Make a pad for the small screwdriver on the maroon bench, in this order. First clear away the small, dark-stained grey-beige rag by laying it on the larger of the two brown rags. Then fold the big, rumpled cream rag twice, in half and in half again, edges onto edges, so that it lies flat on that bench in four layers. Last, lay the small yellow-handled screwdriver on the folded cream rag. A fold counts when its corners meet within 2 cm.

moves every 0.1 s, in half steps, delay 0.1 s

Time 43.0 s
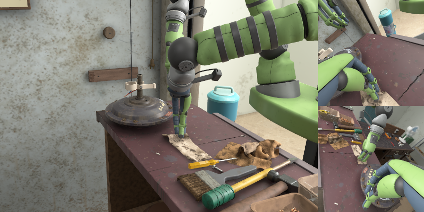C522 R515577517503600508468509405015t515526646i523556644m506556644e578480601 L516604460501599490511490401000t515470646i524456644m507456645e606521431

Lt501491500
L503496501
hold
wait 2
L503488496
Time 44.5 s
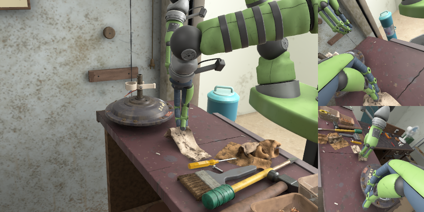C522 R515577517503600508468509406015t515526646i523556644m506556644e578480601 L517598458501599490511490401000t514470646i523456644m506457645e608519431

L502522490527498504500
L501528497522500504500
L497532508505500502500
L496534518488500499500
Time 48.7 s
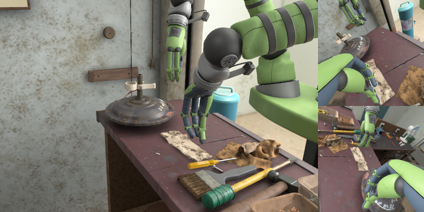C522 R516579506504600509468510406018t515525646i523558644m507558644e575481593 L526595436504600492541491409021t514477646i523441644m506441644e622513423

R509552369506502499500
R500562378506500499500e469546372
R493566395506500499500
R488564412506500499500
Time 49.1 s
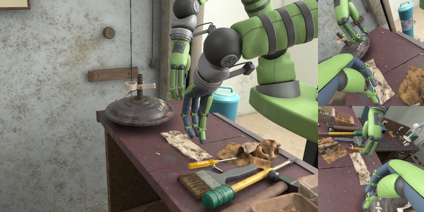C522 R518587485505599513467514407018t515525646i523558644m507558644e569487573 L526595436504600492541491409021t514477646i523441644m506441644e622513423

R488552434
R490540451502500499500
R494524471
R498510488500500500500
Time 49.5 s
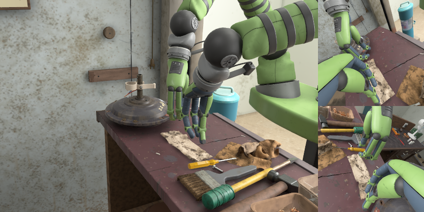C522 R516597472506599516467517407018t515525646i523558644m507558644e565494558 L526595436504600492541491409021t514477646i523441644m506441644e622513423

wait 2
R501498502
hold
R498504496
R494514489
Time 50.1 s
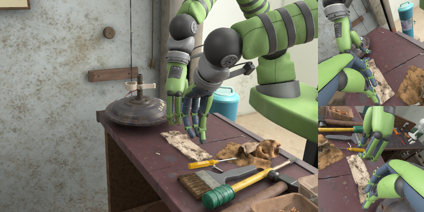C522 R515598470506598516467517407018t515525646i523558644m507558644e565496556 L526595436504600492541491409021t514477646i523441644m506441644e622513423

R491528482
R490536480
R493538486
R496534493
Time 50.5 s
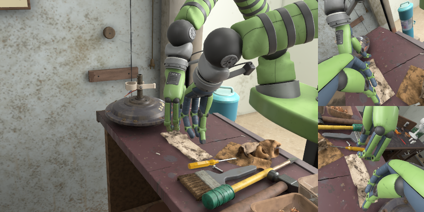C522 R514603467506598516467517407018t515525646i523558644m507558644e563498554 L526595436504600492541491409021t514477646i523441644m506441644e622513423

R499524498
hold
hold
hold
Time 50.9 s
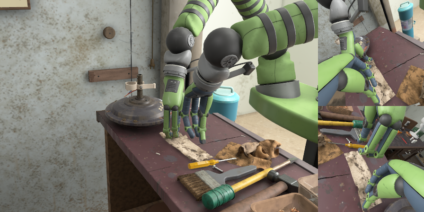C522 R513607466506599516467517407018t515525646i523558643m506558644e561501551 L526595436504600492541491409021t514477646i523441644m506441644e622513423

R501500502496500502500t500503500i500498500m500497500
R502500504495500503500t500505500i500496501m500495500
Rm500495500
Rt500505500i500496500m500495500
Rt500504500i500494500m500495500
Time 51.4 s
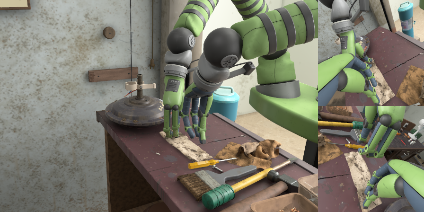C522 R513607466505599514467515407009t515529646i523554644m506553644e561500552 L526595436504600492541491409021t514477646i523441644m506441644e622513423

R501498502m500495500
R500490500t500503499i500495500m500494500
R498482501t500503499i500495500m500494500
R498478501t500503499i500495500m500494500
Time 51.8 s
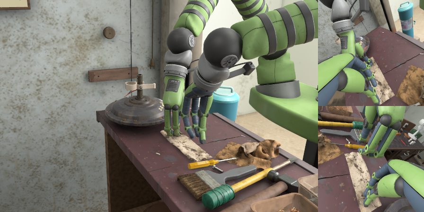C522 R513607466505599514467515407000t515533646i523547644m507547644e561500553 L526595436504600492541491409021t514477646i523441644m506441644e622513423

R498478501t500505499i500494499m500494499
R500484500t500503500i499497499m499497499
Rt500507499i498496497m499496497
R501494502t500510499i498495497
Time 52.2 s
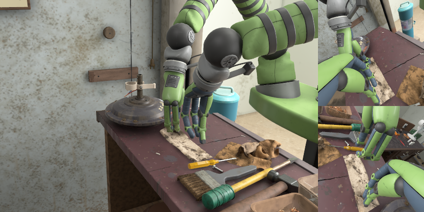C522 R513604466505599514467515407000t515532646i523545645m506545645e562499553 L526595436504600492541491409021t514477646i523441644m506441644e622513423

hold
hold
hold
R495486496505500497500
R490476489512500496500
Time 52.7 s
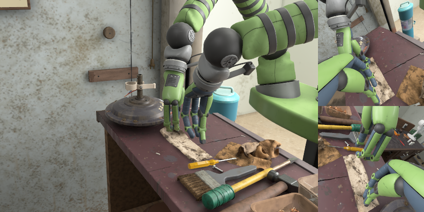C522 R513603466505599514467515407000t515534646i523545644m506545645e562499553 L526595436504600492541491409021t514477646i523441644m506441644e622513423

R490474489512500496500
R495484494
hold
hold
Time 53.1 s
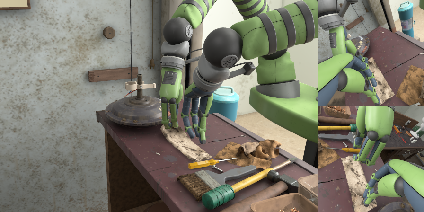C522 R511600465507598519467520408000t515534646i523545644m506546645e562501550 L526595436504600492541491409021t514477646i523441644m506441644e622513423

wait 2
Rt501508500
Rt501504500i499500498m500500498
Rt500495501i500508500m500508499
Rt500489501i500514500m500512499
Rt500487501i500513501m500514500
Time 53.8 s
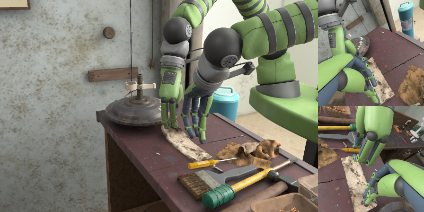C522 R511600465507598520467521408000t515534646i523547643m506548644e562501550 L526595436504600492541491409021t514477646i523441644m506441644e622513423

Rt500492500i500508500m500508500
hold
hold
hold
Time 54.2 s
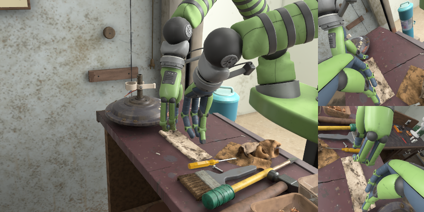C522 R511600465507598520467521408024t515522647i523560644m506560644e562501550 L526595436504600492541491409021t514477646i523441644m506441644e622513423

hold
R502494504
R503474510498500501500
R506452520496500500500
R514442544488500504500
R523448567485500506500
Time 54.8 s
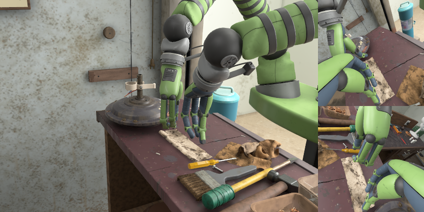C522 R512597466506598519467520408024t515522647i523560644m506560644e563499552 L526595436504600492541491409021t514477646i523441644m506441644e622513423

R523460574483500507500
R520472564485500506500
R512484541
R508492520
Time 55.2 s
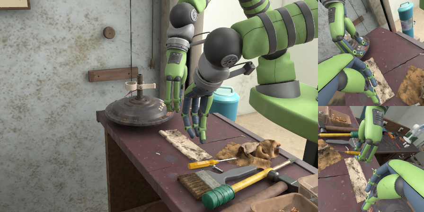C522 R515590475503599510467511406024t515522647i523560644m506560644e567490566 L526595436504600492541491409021t514477646i523441644m506441644e622513423

hold
hold
hold
R497516486t500505500i500495500m500495500
R493534470498498501500
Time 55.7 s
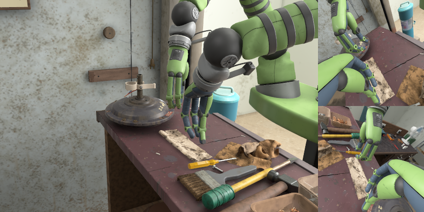C522 R515589478503600508467509406024t515522647i523560644m506560644e567489569 L526595436504600492541491409021t514477646i523441644m506441644e622513423

R489554454t500505500i500495500m500495500
R488564450496496500500i500499500m500499500
R489564458t500506500i499497499m500498499
R491558471t501500500i500499500m500499500
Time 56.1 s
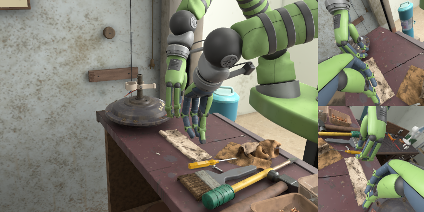C522 R514596471502600508468508406013t515527647i523555644m506555644e563494563 L526595436504600492541491409021t514477646i523441644m506441644e622513423

R495540482t500503500i500497499m500498500
R499524489t500498500i501501501m500500501
R499514494
R500510496m500501500
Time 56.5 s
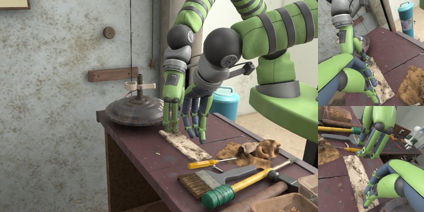C522 R513604467503600507468507405009t515529647i523553643m506554644e560498558 L526595436504600492541491409021t514477646i523441644m506441644e622513423

R498510496
R501510497
R500508500
hold
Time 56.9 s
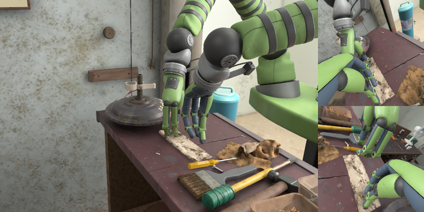C522 R512606466503600506468507405012t515528647i524555644m506554644e559500557 L526595436504600492541491409021t514477646i523441644m506441644e622513423

hold
hold
R502500504503500501500t500493500i500506500m500506500
R503500505506500499500t500490500i500507500m500508500
R504502507t500489500
